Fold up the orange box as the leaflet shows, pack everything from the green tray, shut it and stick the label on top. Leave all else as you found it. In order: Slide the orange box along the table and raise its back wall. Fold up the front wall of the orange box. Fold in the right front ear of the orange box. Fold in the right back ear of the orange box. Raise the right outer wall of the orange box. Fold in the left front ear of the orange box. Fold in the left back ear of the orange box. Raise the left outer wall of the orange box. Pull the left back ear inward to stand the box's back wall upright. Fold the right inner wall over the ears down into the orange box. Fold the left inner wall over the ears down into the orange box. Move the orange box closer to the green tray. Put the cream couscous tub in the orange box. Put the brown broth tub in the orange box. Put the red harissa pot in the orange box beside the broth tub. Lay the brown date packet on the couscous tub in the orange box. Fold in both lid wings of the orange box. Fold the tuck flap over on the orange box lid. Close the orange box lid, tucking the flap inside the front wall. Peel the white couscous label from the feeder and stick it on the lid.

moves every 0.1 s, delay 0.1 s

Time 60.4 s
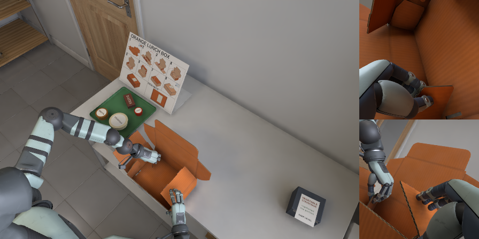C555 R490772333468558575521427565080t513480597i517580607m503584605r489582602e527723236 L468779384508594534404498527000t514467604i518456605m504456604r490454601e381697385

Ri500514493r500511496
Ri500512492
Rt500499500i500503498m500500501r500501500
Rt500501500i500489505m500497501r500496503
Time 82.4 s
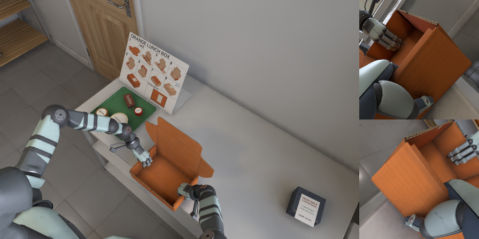C555 R506790343503600499420502560003t514533604i517548605m503548604r490548601e522695277 L456785383504600497423505564003t514468603i518452605m505452604r490451601e387692383

L499510500498500496500t501483493i499515494m499505498
L499510500497500497500t500486495i498513495m500504499r500500501
L499512499497500498500t499488495i496511495m500503499
L499512499t499490496m500502499
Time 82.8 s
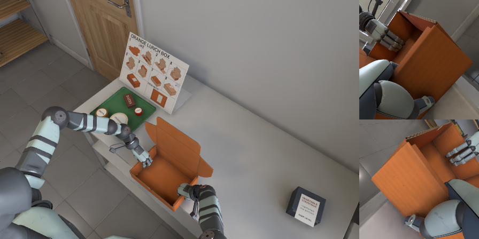C555 R506790343503600499420503561003t514533604i517548605m503548604r490548601e522695277 L456787383509599493424512563004t514469603i520452606m504452604r490451602e386696384

L499510499t499491497i498509496r500501500
Lt501489497i500508498m500501500
L499511500t501489497i500507498
Lt501490497r500501500
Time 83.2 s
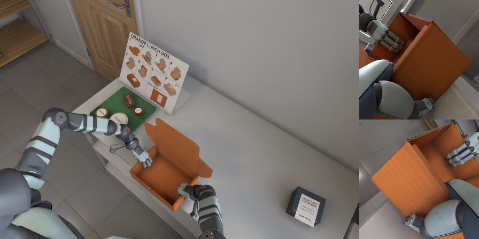C555 R506790343503600499420503560003t514533604i517548605m503548604r490548601e521696277 L456788383510599492424513563005t513470603i517453605m503452604r490451602e386697384

Rt505537475m501492496r500495498 L498511499t500490497
L498511499
hold
Lt500490497r500501500
